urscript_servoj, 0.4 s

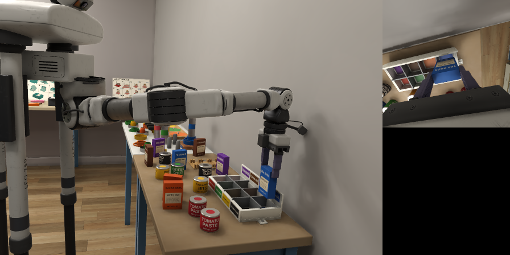R joints 41 100 -90 79 -80 92 -160, 831 -8 146, -1 0 -100, 32 -95 0, 59. Torso joints 607. Base. Camera 621 -958 452, -4 98 -20, 100 6 6
servoj([0.7149, 1.7464, -1.5676, 1.3863, -1.3927, 1.6136, -2.7897])
rq_move(118)
set_torso([0.607])
set_base([0.000, 0.000, 0.0000])

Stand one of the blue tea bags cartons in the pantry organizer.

servoj([0.6992, 1.7235, -1.5877, 1.3717, -1.4151, 1.5892, -2.7930])
rq_move(120)
